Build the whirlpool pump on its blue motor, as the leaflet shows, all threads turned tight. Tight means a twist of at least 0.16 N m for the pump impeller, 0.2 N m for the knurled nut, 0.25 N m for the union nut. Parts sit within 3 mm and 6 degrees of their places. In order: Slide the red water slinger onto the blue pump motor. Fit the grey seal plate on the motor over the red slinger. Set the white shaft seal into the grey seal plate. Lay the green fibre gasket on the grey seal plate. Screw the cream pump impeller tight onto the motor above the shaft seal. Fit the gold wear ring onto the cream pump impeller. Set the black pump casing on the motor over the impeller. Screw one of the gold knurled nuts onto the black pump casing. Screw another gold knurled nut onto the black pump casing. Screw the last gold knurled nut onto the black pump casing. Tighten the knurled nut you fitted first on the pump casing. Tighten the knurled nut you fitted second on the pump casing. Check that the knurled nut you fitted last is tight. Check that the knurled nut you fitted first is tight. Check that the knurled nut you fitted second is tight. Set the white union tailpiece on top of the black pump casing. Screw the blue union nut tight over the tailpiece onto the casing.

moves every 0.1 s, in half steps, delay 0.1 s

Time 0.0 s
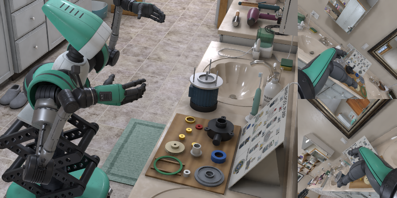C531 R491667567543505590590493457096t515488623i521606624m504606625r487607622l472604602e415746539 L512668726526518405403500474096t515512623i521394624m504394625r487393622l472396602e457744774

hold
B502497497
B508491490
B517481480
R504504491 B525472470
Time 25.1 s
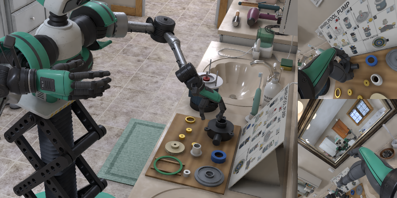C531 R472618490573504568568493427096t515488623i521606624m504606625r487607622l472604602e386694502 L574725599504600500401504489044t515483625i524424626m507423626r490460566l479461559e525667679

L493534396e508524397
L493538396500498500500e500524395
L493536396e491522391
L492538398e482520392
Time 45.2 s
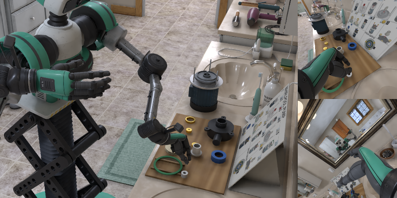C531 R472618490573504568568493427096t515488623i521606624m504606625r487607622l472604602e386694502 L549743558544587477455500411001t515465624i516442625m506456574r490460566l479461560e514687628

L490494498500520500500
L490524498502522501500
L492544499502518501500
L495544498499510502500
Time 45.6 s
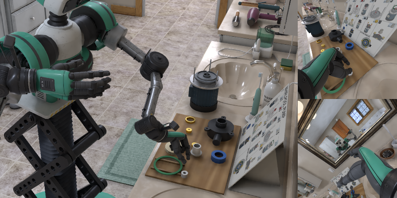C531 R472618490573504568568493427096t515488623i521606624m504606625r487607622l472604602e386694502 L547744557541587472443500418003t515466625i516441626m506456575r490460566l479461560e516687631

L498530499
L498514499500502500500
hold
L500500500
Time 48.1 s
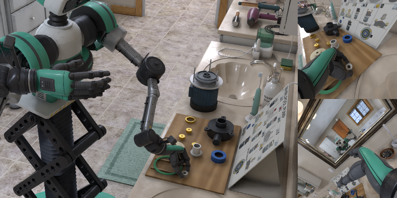C531 R472618490573504568568493427096t515488623i521606624m504606625r487607622l472604602e386694502 L547758557539587470440500420014t515473625i515432626m506457574r490460566l479461560e512692630

Lt500495500i500506500
Li500504500
Lt501495498i501507498m500500499l500500499
Lt501489496i502513496m500500497r500500497l501500498
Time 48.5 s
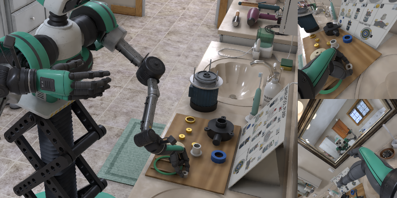C531 R472618490573504568568493427096t515488623i521606624m504606625r487607622l472604602e386694502 L547758557539587470440500420010t515471625i515435626m506457574r490460566l479461560e512692630

Lt502483494i503518493l501500497
Li502516494m500500497r500500497
L500494500t501482495i502516495m500500497r500500497l501500497
L500486500m500500497r500500497
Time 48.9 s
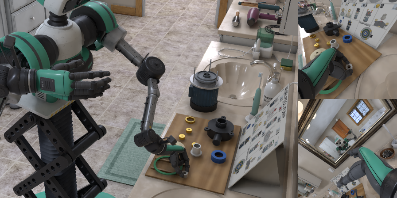C531 R472618490573504568568493427096t515488623i521606624m504606625r487607622l472604602e386694502 L547758557539587470440500420009t516470624i515437625m506456571r490460563l479461557e512692630

L499472502m500500497r500500497l500500498
L499456502i503517494m500500497r500500497l500500498
L500448500
L500452500500498500500m500500497r500499498l500499498
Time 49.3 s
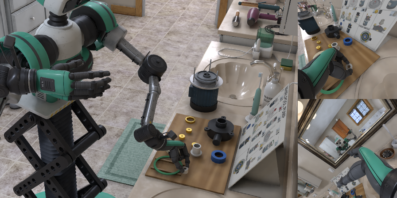C531 R472618490573504568568493427096t515488623i521606624m504606625r487607622l472604602e386694502 L547751557539587470440500420008t515470624i515437625m506456567r491460559l479461554e514690632

L500466500e512482503
L500482500t501482494m500500497r499499498
hold
Lm500499498r499499499l500499499
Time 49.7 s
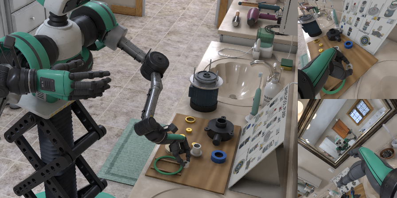C531 R472618490573504568568493427096t515488623i521606624m504606625r487607622l472604602e386694502 L547745557540587470441500419009t515470624i515437625m506456564r490460557l479460552e516687632

hold
L500492504
L502476514r500498499l500499499
L509462534500498500500
L516462564500496500500
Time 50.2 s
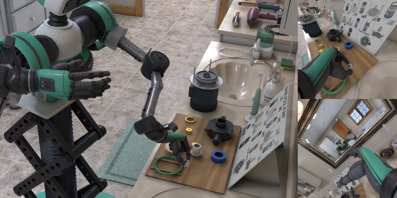C531 R472618489573504568568493427096t515488623i521606624m504606625r487607622l472604602e386694502 L547742559540587471441500419009t515470624i515437625m506455563r490458556l478459551e518686636

L522464588500494500500
L524464600499494502500e528478595
L525464603499494502500e523474597
L525464603500494500500e515472596
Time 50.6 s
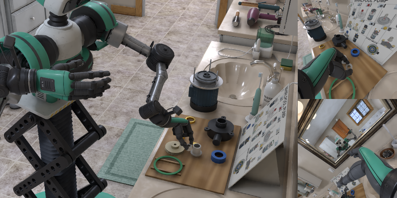C531 R472618490573504568568493427096t515488623i521606624m504606625r487607622l472604602e386694502 L551736574540587471443499418009t515470624i515437625m506455563r490457556l478458551e522684649

L525466603502494501500e508474597
L525464603502494501500e499472596
L523464602502494501500e493472595
L524462600500492500500e487468595
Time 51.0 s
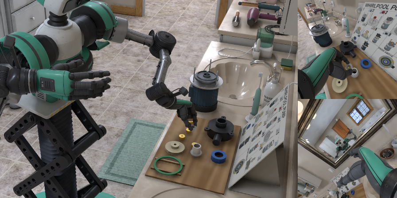C531 R472618490573504568568493427096t515488623i521606624m504606625r487607622l472604602e386693502 L557727597541587473447499415009t515470624i515437625m506455563r490457556l478458551e524676674

L526464601e480466594
L526464601500494500500e473462591
L525464603502494501500
L524462600499492502500
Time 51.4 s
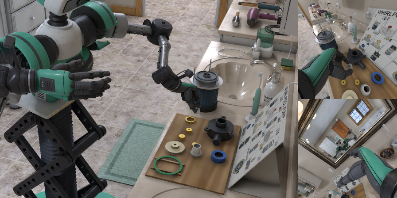C531 R472618490573504568568493427096t515488623i521606624m504606625r487607622l472604602e386694502 L561721616542587474450499413009t515470624i515437625m506455563r490457556l478458551e520671689

L523464602499492502500
L526464601500494500500
L526464601502494501500
L524464600502494501500
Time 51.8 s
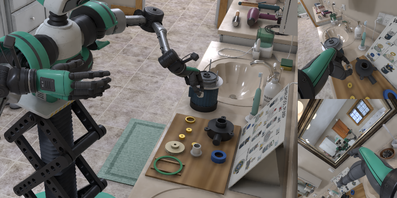C531 R472618490573504568568493427096t515488623i521606624m504606625r487607622l472604602e386694502 L566713636543587476454498411009t515470624i515437625m506455563r490457556l478458551e511663706

L525466603500494500500
L525470603500494500500
L524472604500494500500
L524478604500494500500
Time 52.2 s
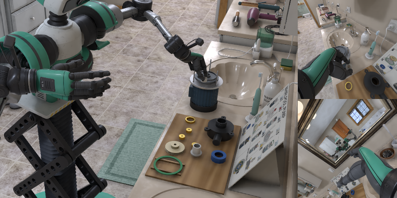C531 R472618490573504568568493427096t515488623i521606624m504606625r487607622l472604602e386693502 L572706660544587478458498409009t515470624i515437625m506455563r490457556l478458551e495654720

L525486607500494500500e436478535
L527490608500494500500e445488526
L523502597500494500500e454490519
L517522575500494500500
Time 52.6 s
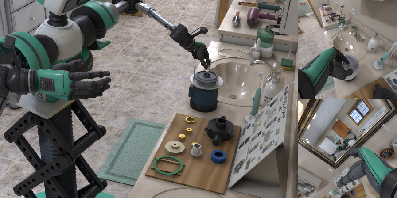C531 R472618490573504568568493427096t515488623i521606624m504606625r487607622l472604602e386694502 L576703679544587480461498408009t515470624i515437625m506455563r490457556l478458551e486651725

L511540549
L507540523
L501530507
L498514499
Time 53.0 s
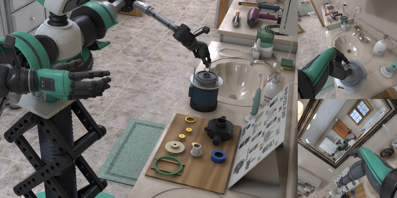C531 R472618490573504568568493427096t515488623i521606624m504606625r487607622l472604602e386694502 L579709691545587481463498407009t515470624i515437625m506455563r490457556l478458551e482650727

hold
hold
L500500500
L500502500499500502500
L501506498
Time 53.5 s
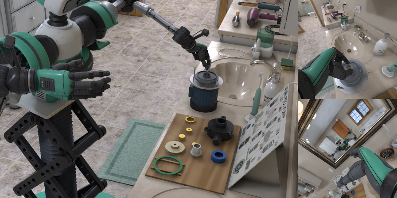C531 R472618490573504568568493427096t515488623i521606624m504606625r487607622l472604602e386694502 L579711691545587481464498407009t515470624i515437625m506455563r490457556l478458551e482650726

L500510496499500502500
L499516497
L500520500
L500524500
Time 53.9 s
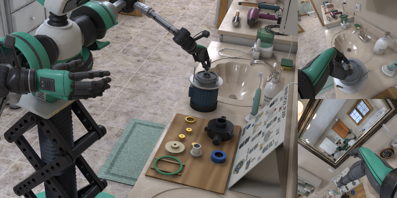C531 R472618490573504568568493427096t515488623i521606624m504606625r487607622l472604602e386694502 L579713690544588480464497407009t515470624i515437625m506455563r490457556l478458551e483650726

L500524500
L497520501
L498514499
hold
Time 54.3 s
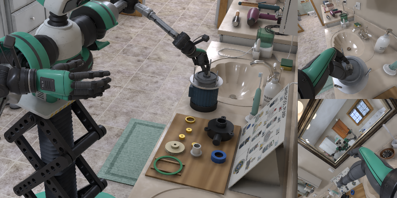C531 R472618490573504568568493427096t515488623i521606624m504606625r487607622l472604602e386694502 L579718690544588480464497407009t515470624i515437625m506455563r490457556l478458551e485650726

hold
L500500500
hold
Lt500490497i501509497
Lt500499500i500501500
Lt500501500i500499500
Lt500501500i500498500
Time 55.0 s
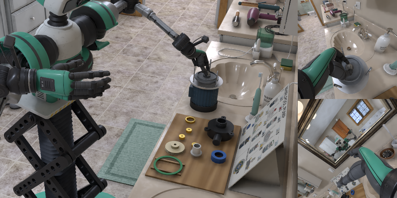C531 R472618490573504568568493427096t515488623i521606624m504606625r487607622l472604602e386694502 L579719690544588480464498407010t515471624i515437625m506455563r490457556l478458551e485651726

Lt500502500i500498500
Lt500502500i500498500
Lt500505500i500496500m500501504r500501502l500501501
Lt500504500m500502507r500502506l501502506
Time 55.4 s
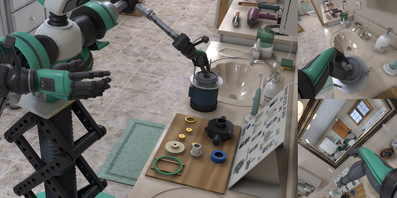C531 R472618490573504568568493427096t515488623i521606624m504606625r487607622l472604602e386694502 L579719690544588480464497407014t515473625i515434625m506455563r490457556l478458551e485651726

Li500497500m500501509r500501505l500501504
Lr500501503l500501503
Lm500499504r500500502l500500502
Lm500500502r500500502
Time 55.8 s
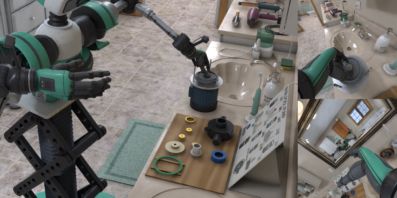C531 R472618490573504568568493427096t515488623i521606624m504606625r487607622l472604602e386694502 L579719690544588480464497407019t515477625i515430625m506457571r490459561l478460555e485651726

Lm500500502r500500502
Lr500500502l501500502
Lr500500502
L500494500r500500502
L500482500l500500501
L500468500r500501501
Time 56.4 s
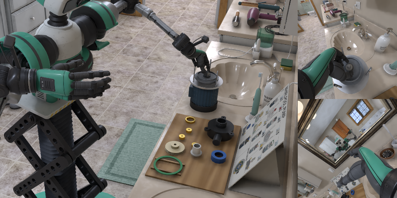C531 R472618490573504568568493427096t515488623i521606624m504606625r487607622l472604602e386694502 L579719690544588480464497407019t515477625i515429625m506457574r490459565l479460558e485651726

L500456500
L500444500
L501436503
L502438501
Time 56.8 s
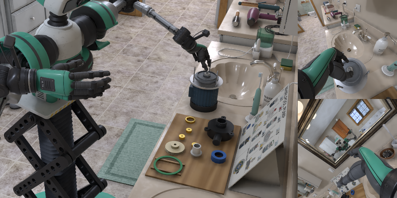C531 R472618490573504568568493427096t515488623i521606624m504606625r487607622l472604602e386694502 L579709690544588480464497407019t515477625i515429625m506457574r490460566l478460559e482649727

L500452500
L500470500
L500486500
hold
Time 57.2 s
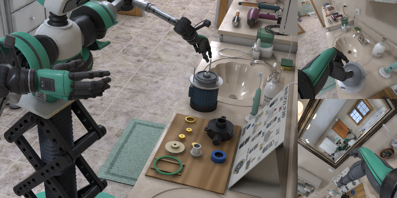C531 R472618490573504568568493427096t515488623i521606624m504606625r487607622l472604602e386694502 L579700690544588480464497407019t515477625i515429625m506457574r490460566l478460559e481649727

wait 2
Li500499500m500500501
Lt500507501i501491502m499499507
Lt500519502i501479502m498489531
Lt500527500i504472499m497462547
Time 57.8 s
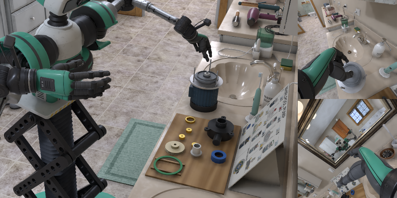C531 R472618490573504568568493427096t515488623i521606624m504606625r487607622l472604602e386694502 L579700690544588480464497407021t515478625i516427626m506457576r490460566l478460559e481649727

Lt500527497i507476497m500442540
Lt500518497i506485497m502456521
Li504493499m503474503
Lm501488499
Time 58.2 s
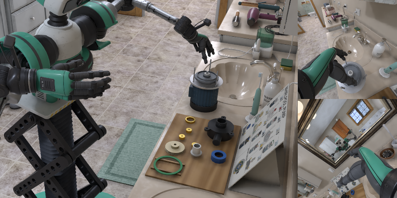C531 R472618490573504568568493427096t515488623i521606624m504606625r487607622l472604602e386694502 L579700690544588480464497407093t515509624i522396625m505406626r490460566l478460559e481649727

Li501500500m500492499
L497500492500502500500t500496501i501504501m500506500
L492500473501510503500t500490501i500510501m500512500
L487502446502518505500t500485501i500511500m500512500
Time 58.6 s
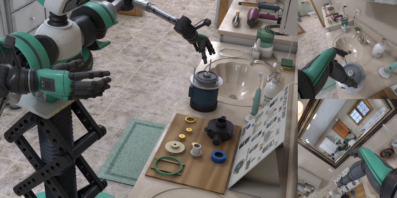C531 R472618490573504568568493427096t515488623i521606624m504606625r487607622l472604602e386694502 L579700689544588480463497407096t515510624i524399626m506399625r490460566l478460559e481649727

L478504420505526509500t500487500m500511500
L472510405507530510500t500488500i500507499m500512500
L469514397508534508500t500487500i500511500m500512500
L467518396508536508500t500486500i500512500m500512500
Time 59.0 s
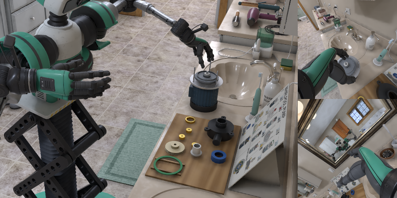C531 R472618490573504568568493427096t515488623i521606624m504606625r487607622l472604602e386694502 L574701672534591476446498416065t515493624i523411625m506415625r490460566l478460559e487650725

L464522399508536508500t500489500i500512500m500512500
L463528401509534510500t500491500i500512500m500512500
L462534402509534508500t500491500i500512500m500505500
L460536402508534506500t500493500i500505500m500505500
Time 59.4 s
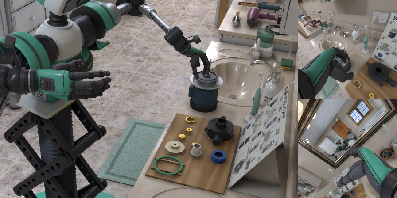C531 R472618490573504568568493427096t515488623i521606624m504606625r487607622l472604602e386694502 L567706654524594475429499429039t515480624i523425625m506428625r490460566l478460559e493653721

L459538405508534506500t500497500i500505500m500503500
L456540406508534506500i500502500m500502500
L456540406510536507500t501491498i500507499m500505498r500500499l501500499e551526455
L451540407511536505500t500498500i500501500m500502500r500500501l501501501
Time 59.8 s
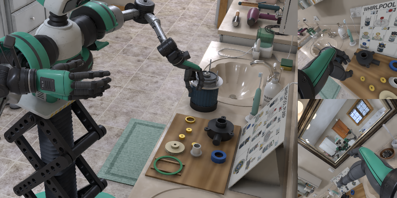C531 R472618490573504568568493427096t515488623i521606624m504606625r487607622l472604602e386694502 L558714634514596476415500448027t515474624i523432626m506433625r490460566l478460559e504660714

L451538408510534502500t501491498i500504499m500505499r500500499l501500499
L445542410510534502500t500503501i500498500m500498501r500500501l500500501
L447540411511534500500
L445538410511534500500
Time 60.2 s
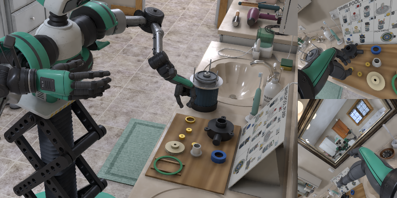C531 R472618490573504568568493427096t515488623i521606624m504606625r487607622l472604602e386694502 L546723613506598482404501474019t516469624i523435625m506436625r490460566l479461559e516668698

L443538411513534501500
L443538411513534501500e532532418
L443540411511534500500e526530415
L443538411511534500500e520528415
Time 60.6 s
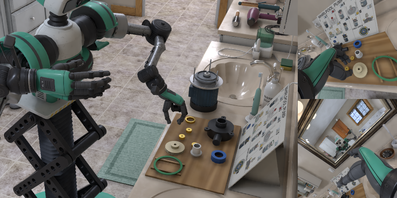C531 R472618490573504568568493427096t515488623i521606624m504606625r487607622l472604602e386694502 L536731598502599490400502494023t515472624i523434625m506434625r490460566l479461560e521674686

L440540413511536500500e513530412
L445542417511534500500e507528414
L450550425509530500500e500530421
L462552442506522501500e493526440
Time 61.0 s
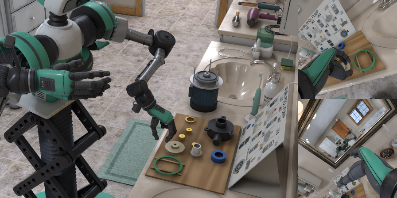C531 R472618490573504568568493427096t515488623i521606624m504606625r487607622l472604602e386694502 L525739580500600498402501519023t515472624i523434625m506434625r490460566l479461560e524680668

L481550470e492522468
L493538490500504500500
hold
hold
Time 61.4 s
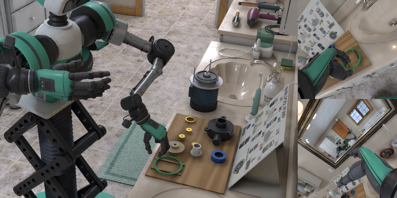C531 R472618489573504568568493427096t515488623i521606624m504606625r487607622l472604602e386694502 L519749572500600501404500529024t515472624i523434625m506434625r490460566l479461560e523685659

L502498501
hold
L500506500
L501520498498500499500
